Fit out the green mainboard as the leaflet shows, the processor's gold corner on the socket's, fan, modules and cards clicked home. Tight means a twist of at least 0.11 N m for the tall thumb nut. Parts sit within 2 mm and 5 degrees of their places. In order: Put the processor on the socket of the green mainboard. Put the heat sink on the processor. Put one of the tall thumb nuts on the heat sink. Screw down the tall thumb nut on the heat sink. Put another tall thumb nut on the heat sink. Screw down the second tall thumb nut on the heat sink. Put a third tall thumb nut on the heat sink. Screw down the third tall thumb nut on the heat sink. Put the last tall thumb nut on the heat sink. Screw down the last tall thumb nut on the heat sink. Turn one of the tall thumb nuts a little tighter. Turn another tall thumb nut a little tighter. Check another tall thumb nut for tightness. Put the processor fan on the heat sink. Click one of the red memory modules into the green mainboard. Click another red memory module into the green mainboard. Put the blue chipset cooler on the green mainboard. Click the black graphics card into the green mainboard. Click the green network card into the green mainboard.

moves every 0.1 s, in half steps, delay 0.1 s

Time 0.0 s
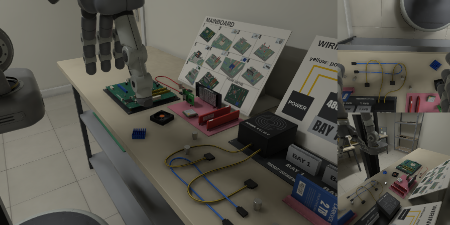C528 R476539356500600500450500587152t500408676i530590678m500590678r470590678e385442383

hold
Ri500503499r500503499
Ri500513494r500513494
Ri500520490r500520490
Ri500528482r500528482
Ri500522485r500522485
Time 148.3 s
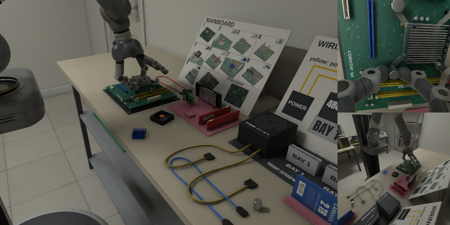C528 R465594484515599508587483545012t500480676i530620661m500515678r470620660e414449430

R499498503499590498500i500493505m500491497r500492506
R499500503499594498500r500492505e485510535
R499500504500600500500i500498501r500492505
R501498504500608500500i500497502r500492505
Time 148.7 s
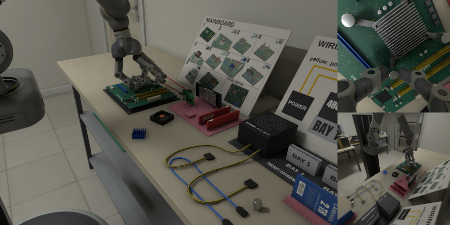C528 R465594484517599497597483480011t500481676i530609669m500515678r470611667e410451438

R503498503499610498500i500496502r500492505
R503500503499600498500t500504499i500497502m500493498r500496502
R503500501500562500500t500501499i500501500m500498499r500502499
R503498501500512500500t500499500i500503498m500501500r500505497
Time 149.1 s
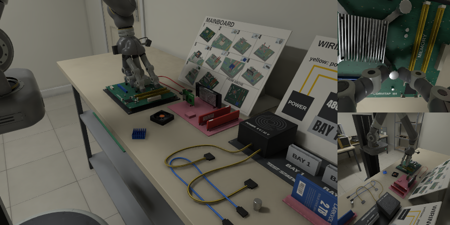C528 R465594484509599486553483417011t500480676i530605672m500515678r470602672e409455446

R500498500500454500500t500498500m500502500r500505497
R499500498500410500500t500497500i500503498m500503500
R499500496500394500500t500496500m500503500
R499500496500392500500t500497500i500505496
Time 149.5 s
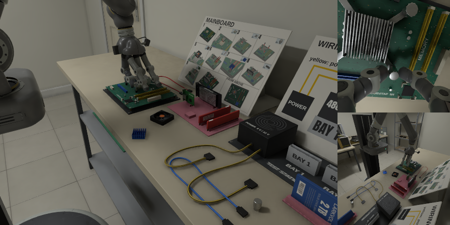C528 R465594484513599489574483434016t500479676i530604673m500518678r470607670e409453444

R499500498500400500500t500499500i500505496m500503500r500507496
R499498498502408499500t500502500i500515488m500498500r500517488
R501498497502412499500t500505500i500516487m500495500r500516488
R501500496500416500500i500512490
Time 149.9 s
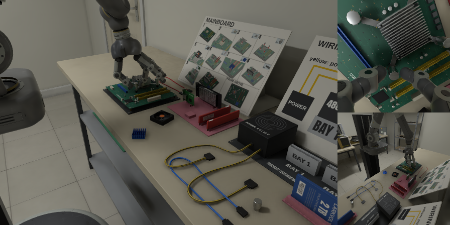C528 R465594484517598501598483506021t500476676i530613667m500520678r470614665e411450435

R501500497500424500500t500505500
R499500498501454502500t500501499i500501499m500497498r500501499
R500500500501488502500t500503498i500496504m500492496r500496503
R501500502500530500500t500505497i500493506m500489495r500493506
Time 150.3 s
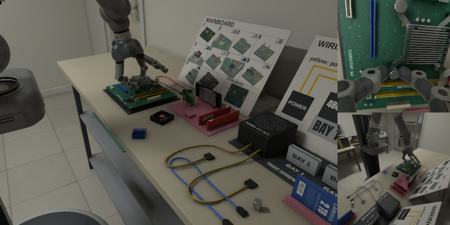C528 R465593484514598510581482556013t500480676i530624657m500517679r470624657e415449428

R498500501500566500500t500504499i500493506m500491497r500492506
R498498501500582500500t500505498i500492506m500491497r500492506
R499498503500588500500i500492506r500492506
R499498503500592500500i500492506r500492505
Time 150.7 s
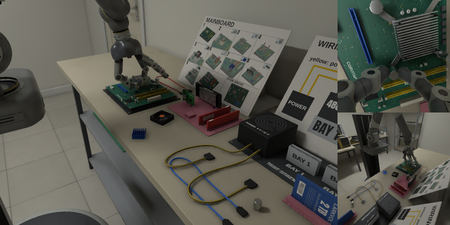C528 R465594484517599504597483519012t500480675i530617663m500515678r470616663e412450433

R501498502500598500500t500505498i500492505r500492505
R501500504499606498500i500492505r500492505
R501500504497610499500i500492505r500493504e498518541
R501498502500604500500i500492505r500493504
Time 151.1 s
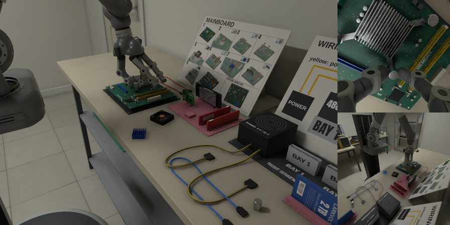C528 R465594484515599491582483446011t500480675i530607670m500515678r470607669e408452442

R503498501500566500500r500493504
hold
R500500500500502500500i500499500r500494503
hold
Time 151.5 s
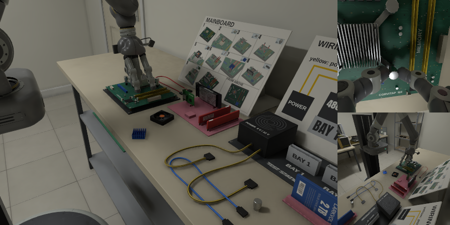C528 R465594484508598485546483413011t500480675i530600675m500515678r470599674e409455447

Rt500504499m500493497
R500498500500502500500t500502500m500497499r500501500
R500498500500500500500t500499500m500501500r500503499
R500500500500460500500t500498500m500502500
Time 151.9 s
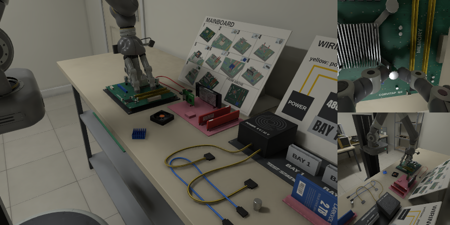C528 R465594484508599485545483412012t500480675i530600674m500515678r470596675e409455447

R499500498500414500500t500497500i500500501m500503500
R499500496500396500500t500497500
R499498496500392500500i500501500m500503500r500502499
R499500498500398500500t500499500i500510493m500503500r500512493
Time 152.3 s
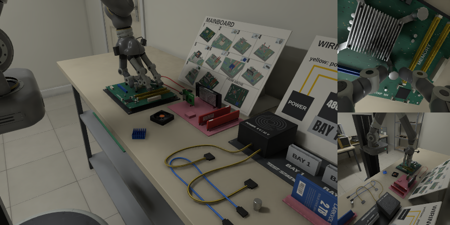C528 R465594484515599491584483448017t500478675i530601674m500518678r470598675e409452442

R499500498500406500500i500511493m500503500r500516490
R501500496500412500500t500504500i500523483m500495500r500524484
R501498496500416500500m500495500
R501498497503422501500
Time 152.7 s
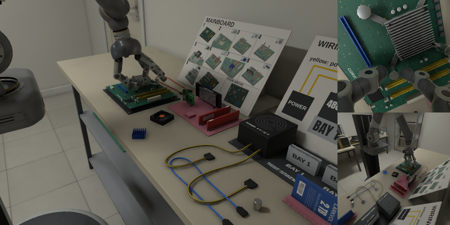C528 R465594484517598503596483520020t500477675i530612667m500520678r470614665e412450433

R499500498501446502500t500504501
Rt500501500i500501499m500496499r500501499
R501500502500522500500t500503499i500495505m500491497r500498501
R501500502500560500500t500504497i500493506m500489495r500493505
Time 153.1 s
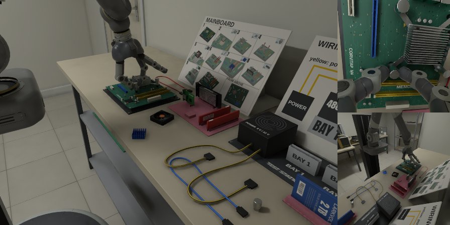C528 R465593484514598510581483557013t500481676i530624657m500517678r470623659e415449428

R499502503500580500500i500493506m500490496r500491507
R499500503500588500500t500507498i500492506m500489496r500493505
R499498503500592500500i500492506m500490497r500497502
R499500503500598500500i500492506r500499500
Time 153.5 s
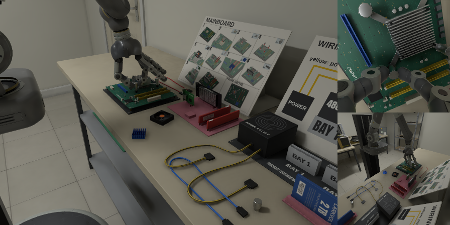C528 R465594484517599501598483505011t500480675i530617664m500515678r470610669e411450435

R501500504499604498500i500492505r500501499
R503500503499608498500i500492505
R503500503500608500500t500506498i500495503m500491497r500505497
R503500501500576500500t500503499i500501500m500496498r500503498e504514524
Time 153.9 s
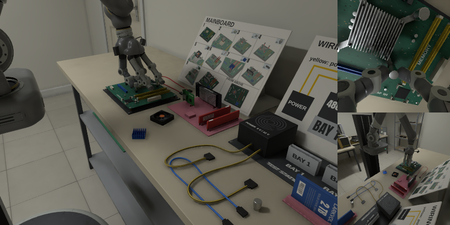C528 R465593484513599489572483433011t500481676i530607671m500515678r470603673e408453444

R503500501499532498500t500499500i500505497m500501500r500501499
R502500499500476500500t500498500m500502500
R499500498500422500500t500497500m500503500r500497502
R499500496500396500500t500496500i500505497m500503500r500497502
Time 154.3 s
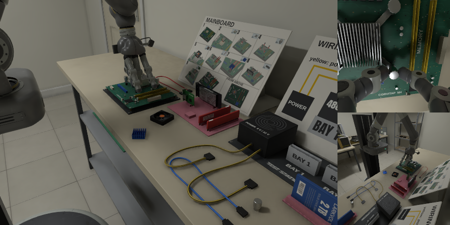C528 R465593484509599486553483417014t500480676i530608670m500517678r470604672e409455446

R497500497500390500500t500496500i500505496m500504500r500500501
R499500498500396500500t500498500i500505496r500510493
R501498497500406500500i500508494
R499500496500412500500t500505500i500515488m500495500r500520485
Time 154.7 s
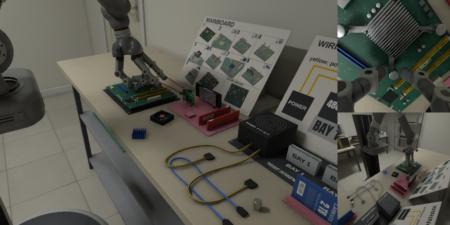C528 R465594484517598497597483482021t500476676i530610668m500521678r470605672e410451438

R499500496500416500500i500513490
R501500497501418502500t500505500
R501500497501440502500t500501500m500498499
R502500499501472502500t500503499i500499501m500494498r500502498
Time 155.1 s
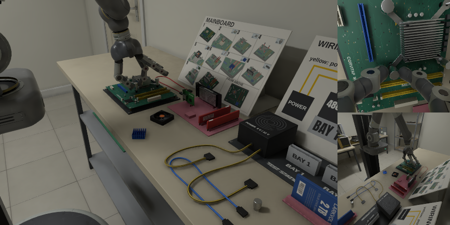C528 R465594484515598508587483546014t500480676i530624657m500517679r470621660e414449430

R499500503500514500500t500506498i500495504m500490496r500497502
R499500503500554500500t500505498i500491507m500491497r500493506
R499498503500576500500t500506497i500491507m500491496r500492506
R499498503500586500500i500492506r500494504
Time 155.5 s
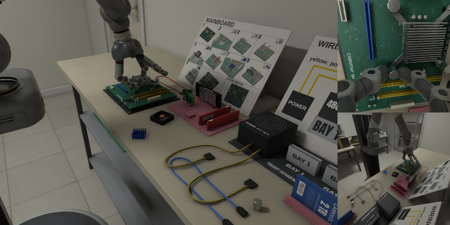C528 R465594484516599507590483540012t500480676i530619662m500516678r470616664e414449431

R499498503500592500500t500507498i500492505m500490497r500495504
R501498502499598498500i500492505r500493504
R501498504499604498500i500492505r500493505e490514538
R501498504499608498500i500492505r500495503
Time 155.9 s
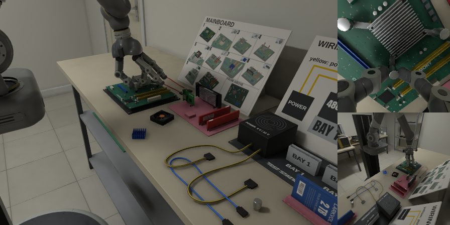C528 R465594484516599495595483473011t500481676i530609669m500515678r470609669e409451439

R503500501500610500500i500492505m500490496r500496502
R503500501500586500500t500503499i500498501m500495498r500501499
R503500501500542500500t500501500i500505497m500501500r500505497
R502500499499488498500t500499500i500506496m500502500r500509494
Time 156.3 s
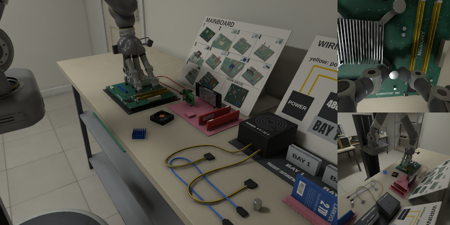C528 R465594484508599485548483414011t500481676i530601674m500515678r470599675e409455447

R499500498499432498500t500497500m500503500r500509494
R499500496500398500500t500496500m500504500r500505496
R499500496500390500500t500496500r500505497
R499498498500396500500i500501499m500504500
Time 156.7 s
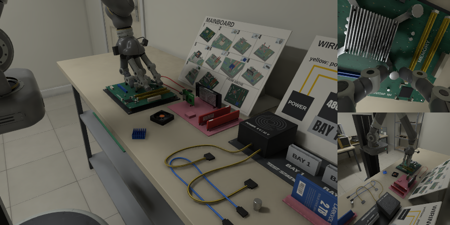C528 R465594484514598490579483441017t500478676i530606670m500518679r470604673e409453443

R499498498500404500500t500499500i500507495r500505496
R499500496501408502500t500506500i500518487m500494500r500518485
R501500496501414502500m500494500
R501500497500418500500
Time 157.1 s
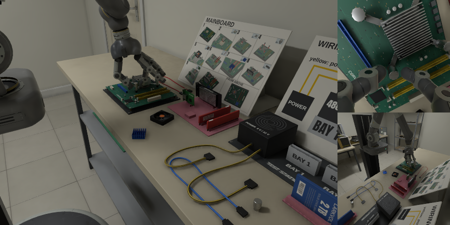C528 R465594484517598502598483513021t500476676i530613666m500521679r470608670e411450434

R500500500500434500500t500503499i500503497m500496498r500510492
R502500499501466502500t500505498i500497503m500492497r500504496
R502500499501504502500t500506497i500493506m500490496r500498502
R500500500500546500500i500493506r500493505
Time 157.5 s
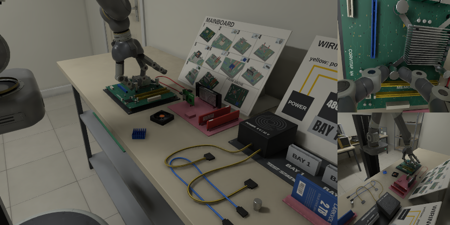C528 R465594484514599510581483557013t500480676i530624658m500516678r470620661e416449428

R499498503500574500500i500491507r500493505
R499498503500586500500t500507498i500492506m500490496r500493505
R499498503500590500500i500495504r500492505
R501498502499594498500r500492505
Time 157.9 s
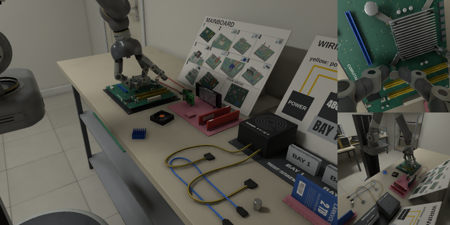C528 R465594484516599502598483512011t500481676i530611668m500516678r470612667e411450434

R501498502499600498500
R501498504499606498500i500499500r500494504
R503500503500610500500
R503498501500592500500t500504498m500494498r500498501e504516528
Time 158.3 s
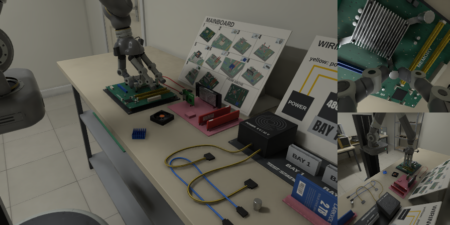C528 R465594484514599490578483439011t500481676i530608670m500515678r470604672e408453443

R503498501500550500500t500501500i500501499m500499500r500502499
R502500499500500500500t500499500i500500501m500501500r500503498
R499500498499442498500t500497500i500501500m500503500r500503498
R499500498499402498500t500496500i500500501m500504500
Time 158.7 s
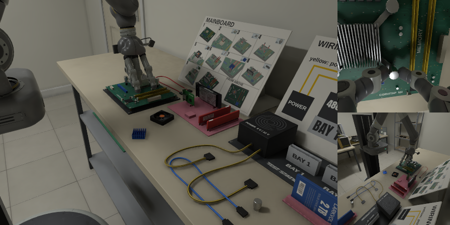C528 R465594484508599485548483414013t500480676i530608670m500517678r470604673e409455447

R499500496500390500500t500496500i500501500
R499498496500392500500m500503500r500502499
R499498496500402500500i500507495r500510493
R499500496500408500500t500505500i500517487m500496500r500520485
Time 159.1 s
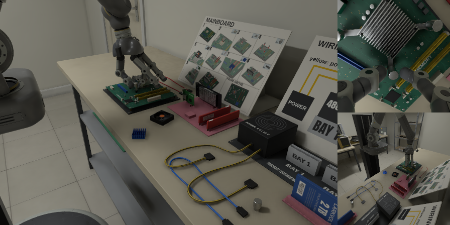C528 R465594484517598496595482474021t500476676i530608670m500520678r470605672e409451439

R501500497501414502500t500506500m500494500
R501500497501418502500t500506500
R501500497500430500500t500503499i500504496m500496499r500503497
R500500500500460500500t500505498i500499500m500492497r500497503
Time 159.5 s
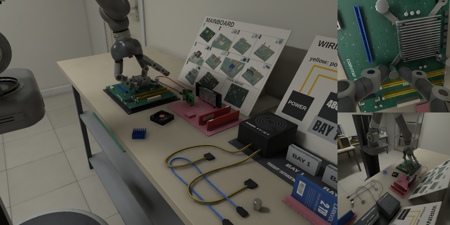C528 R465594484516598507590483541014t500480677i530622659m500517679r470624658e414449430

R500500500501496502500t500506497i500494505m500491496r500493506
R501500502501538502500i500493506r500493506
R499498503500570500500t500506498i500494504m500491497r500491507
R499498503500584500500t500508498i500495503m500489496r500493506
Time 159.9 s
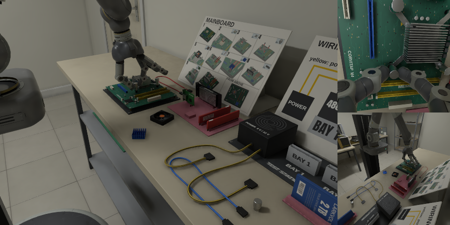C528 R465594484515599508587483545011t500481676i530615665m500516678r470618663e414449430

R499498503500588500500i500496503r500495503
R501498504499592498500i500492505r500497502
R501500504499600498500i500492505r500496502
R501498504499608498500t500507497i500496502m500490496r500494504
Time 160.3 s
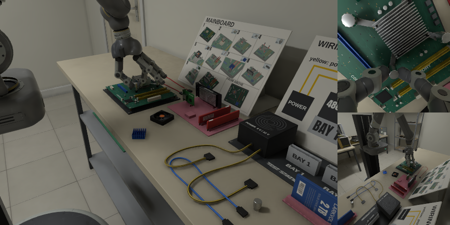C528 R465594484516599497597483480011t500481676i530610669m500515678r470609669e409451438

R503498503500610500500t500506498i500497502m500491497r500495503e499518539
R503500503500598500500i500497501m500492497r500496502
R503498501499558498500i500497501r500499500
R502498499499518498500t500505498i500500499
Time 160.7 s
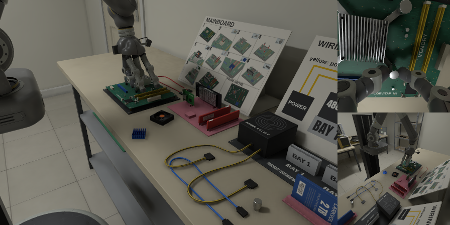C528 R464594484509599486553483417011t500481676i530603673m500516678r470603673e408455447

Ri500499500m500493497r500499500
Ri500500499m500494498
R502500499500500500500t500503499i500501500m500496499r500500499
R502500499500504500500t500501500i500501500m500499500r500501499
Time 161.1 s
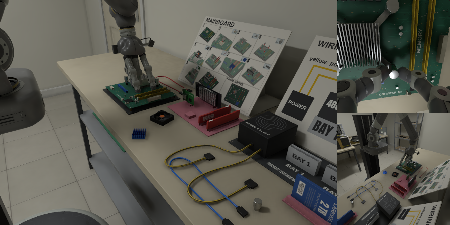C528 R464594484508599485546483413012t500481676i530601673m500516678r470602673e408455447

R502498499500494500500t500499500m500501500
R502500499500452500500t500498500m500502500r500501500
R499500498500410500500t500497500m500503500
R499500496500392500500t500495500i500501499m500505500r500502500
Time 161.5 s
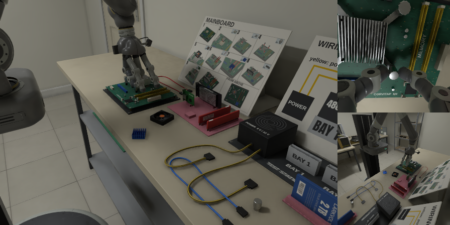C528 R465594485512599488566483427015t500479676i530602673m500517679r470603672e408454446

R499498496500392500500t500496499i500512493r500511493
R499500496500400500500t500498499i500516489r500515490
R499500498500408500500t500503499i500520485m500497499r500519486
R499500498500414500500t500505500m500494499
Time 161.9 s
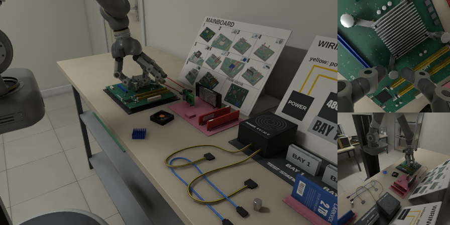C528 R465594484517598500598483498023t500475676i530614666m500522679r470614665e410451437

R499500498501418502500
R501498497501424502500t500505500m500496500
R501498497500452500500t500501500m500499500
R500500500502488499500t500503499i500498502m500494498r500498502
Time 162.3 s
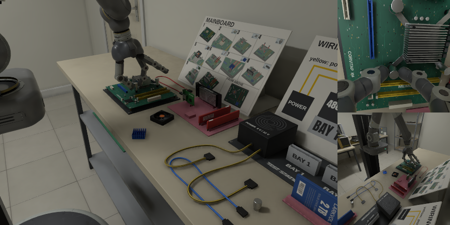C528 R465593484515598509582483554014t500480676i530624657m500517678r470625657e414449429

R499500503501530502500t500505498i500495505m500490496r500493506
R501500502501566502500i500492506r500492507
R499500503500582500500t500507498i500492506m500489496r500492507
R499500503499588498500i500492506m500490497r500492506
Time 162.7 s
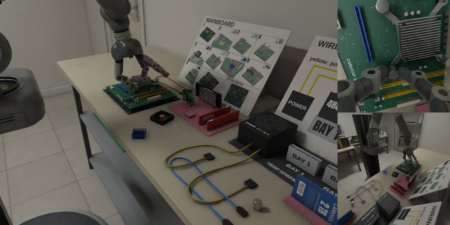C528 R465594484516599505595483527012t500480676i530618662m500515678r470619662e413449431

R499500503499592498500i500492505r500492506
R501500502500598500500i500492505r500493505
R501500504500606500500i500492505m500490496r500493504e495516538
R503500503498610501500i500492505r500497502
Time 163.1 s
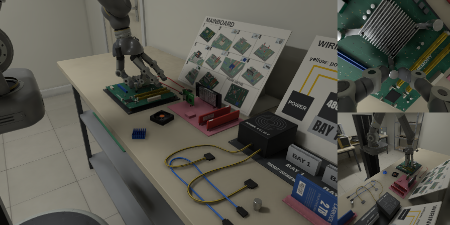C528 R465593484515599493588483455011t500481676i530609668m500515678r470610669e409451440

R503500501497604499500t500505498i500495503m500492497r500499501
R503500501499568498500t500502499i500501499m500497499r500502499
Rt500499500i500505497m500501500r500501499
R502500499500464500500t500498500m500502500r500501499
